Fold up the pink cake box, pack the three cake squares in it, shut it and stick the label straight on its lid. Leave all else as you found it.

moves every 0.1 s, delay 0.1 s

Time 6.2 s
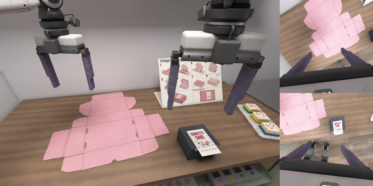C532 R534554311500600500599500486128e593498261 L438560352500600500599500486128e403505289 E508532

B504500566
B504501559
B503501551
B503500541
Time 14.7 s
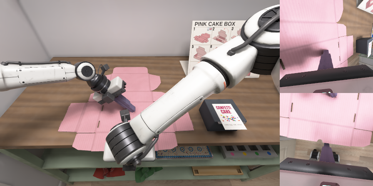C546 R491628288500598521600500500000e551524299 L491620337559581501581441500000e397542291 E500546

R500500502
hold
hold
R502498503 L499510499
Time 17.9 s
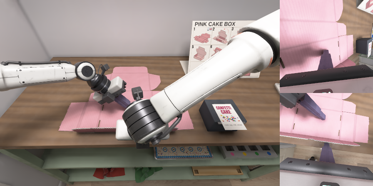C546 R501615302499594533600500500000e562513296 L491620337558581501581442500000e397542291 E500546

R548507497491500499500
R548508496491500499500
R544507496492501499500
R527504498495501500500
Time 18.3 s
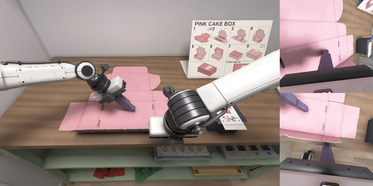C546 R522617300499598520600500500000e585513291 L491620337558581501581442500000e397542291 E500546

R509502500
R501501501499500499500
hold
hold
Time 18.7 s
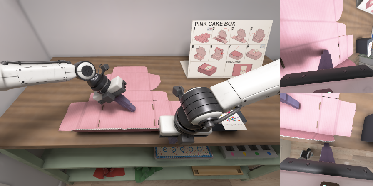C546 R527618299500599517600500500000e592514288 L491620337558581501581442500000e397542291 E500546

R503495520502500500500
R504490538503500500500e503493496
R496488543502500500500
R485488540
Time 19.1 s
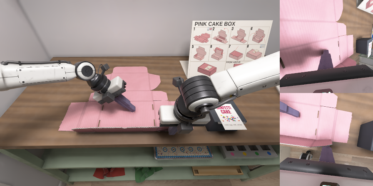C546 R528615309500598520600500500000e593513287 L491620337558581501581442500000e397542291 E500546

R471489531
R463492520
R463497508
R467501498501500500500
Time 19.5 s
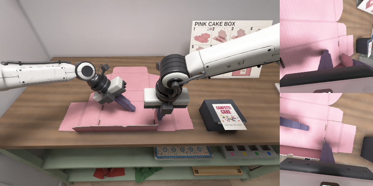C546 R515611321500598520600500500000e583513291 L491620337558581501581442500000e397542291 E500546

R474504491
R480506487
R486506486e487498502
R491505488
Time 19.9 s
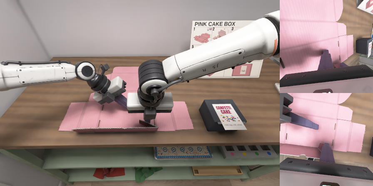C546 R504613316501598520600499500000e572514295 L491620337558581501581442500000e397542291 E500546

R496503494
hold
hold
R503500503
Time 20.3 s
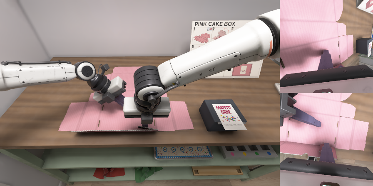C546 R503614314500598521600500500000e569513295 L491620337558581501581442500000e397542291 E500546

R514496514
R528493523
R537495517
R542499506
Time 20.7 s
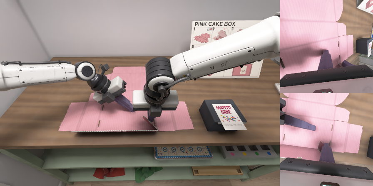C546 R511612320500598520600500500000e575513294 L491620337558581501581442500000e397542291 E500546

R544501502499500500500
R545504504497500500540e538501483
R543503512494499501540e533505484
R540502518491499502540e528510487
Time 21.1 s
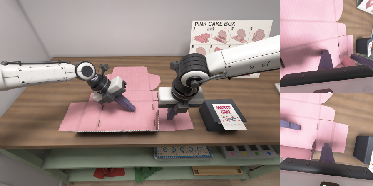C546 R530612322499598518600501500000e592513287 L491620337558581501581442500000e397542291 E500546

R538503522489500503540
R534506523490500503540
R522517517492500501536
R510526510496500500500
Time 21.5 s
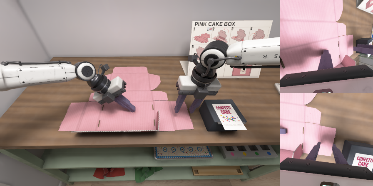C546 R546614331494600503600506500062e602519283 L491620337558581501581442500000e397542291 E500546

R503519505499500500500
R500507502500500500500
hold
hold
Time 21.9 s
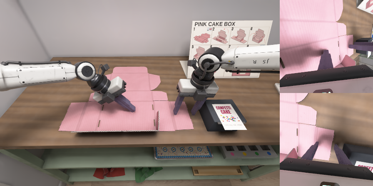C546 R547620332494600500600506500070e602524285 L491620337558581501581442500000e397542291 E500546

hold
hold
R499503501
R496505502
R493504501
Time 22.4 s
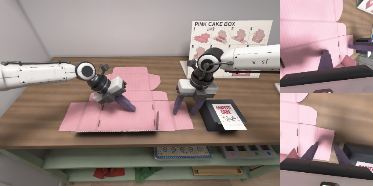C546 R546621332494600500600506500070e601524285 L491620337558581501581442500000e397542291 E500546

R491502500
R492501500
R494501501
R496498501
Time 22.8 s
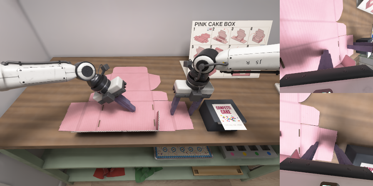C546 R544621332495600500600505500070e599524287 L491620337558581501581442500000e397542291 E500546

R495495501
R494489501
R492484501
R489480501e497489499
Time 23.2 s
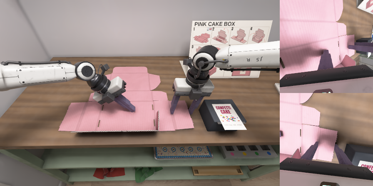C546 R543618332495600500600505500071e598523287 L491620337558581501581442500000e397542291 E500546

R485479500e494487500
R481480500
R478482500500499503500
R475485500500499504500
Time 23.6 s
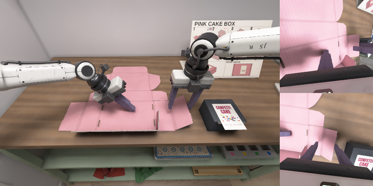C546 R539609332496600500600504500071e596518287 L491620337558581501581442500000e397542291 E500546

R479490500500500504500
R504500501
R528509504
R531513515
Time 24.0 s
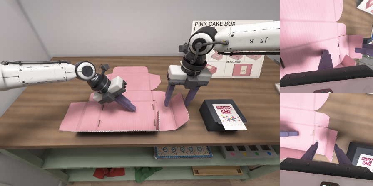C546 R537606332492600501600508500070e596517287 L491620337559581501581441500000e397542291 E500546

R521512528
R509508539499500499500
R500503545e470509519
R490501544
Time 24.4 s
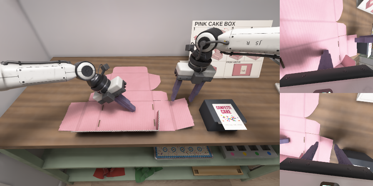C546 R544611345492600499600508500070e596523288 L491620337558581501581442500000e397542291 E500546

R481502538501500499500
R470506522501500498500
R462511508
R468520501
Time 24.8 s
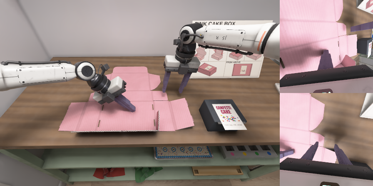C546 R535612358493600499600507500070e580528296 L491620337558581501581442500000e397542291 E500546

R479526500
R490519501
R497507501
hold
